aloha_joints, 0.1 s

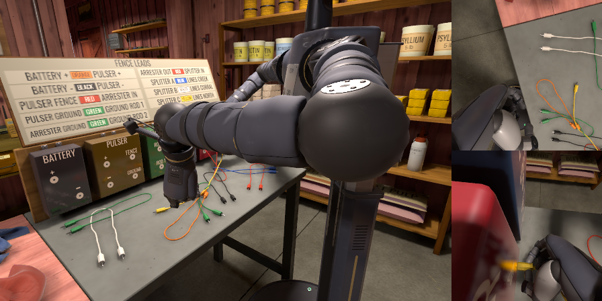R joints 64 86 -103 117 -131 70 26, 363 -486 61, 59 -8 -81, -73 -49 -48, 1, tips 13 35 106, 18 57 108, 7 45 63, -10 42 56, -22 42 51. L joints 64 71 -77 121 -88 66 -61, 407 186 190, -17 -84 -51, -25 -46 85, 16, tips 17 -25 106, 17 -69 108, 6 -43 74, -10 -40 66, -21 -39 59. Torso joints 782. Base. Camera 301 766 471, 1 -95 -31, -100 0 -2
[1.118, 1.234, -1.345, 2.117, -1.536, 1.155, -1.067, 0.17, 0.017, -0.025, 0.106, 0.017, -0.069, 0.108, 0.006, -0.043, 0.074, -0.010, -0.040, 0.066, -0.021, -0.039, 0.059, 1.120, 1.493, -1.805, 2.047, -2.283, 1.221, 0.452, 0.01, 0.013, 0.035, 0.106, 0.018, 0.057, 0.108, 0.007, 0.045, 0.063, -0.010, 0.042, 0.056, -0.022, 0.042, 0.051, 0.782, 0.000, 0.000, 0.000]

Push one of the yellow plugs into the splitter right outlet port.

[1.099, 1.220, -1.372, 2.253, -1.789, 1.137, -0.643, 0.17, 0.016, -0.025, 0.106, 0.017, -0.069, 0.108, 0.006, -0.043, 0.074, -0.010, -0.041, 0.065, -0.021, -0.039, 0.059, 1.121, 1.504, -1.800, 2.067, -2.287, 1.231, 0.456, 0.08, 0.017, 0.026, 0.107, 0.017, 0.068, 0.108, 0.007, 0.045, 0.071, -0.010, 0.040, 0.064, -0.021, 0.039, 0.057, 0.782, 0.000, 0.000, 0.000]
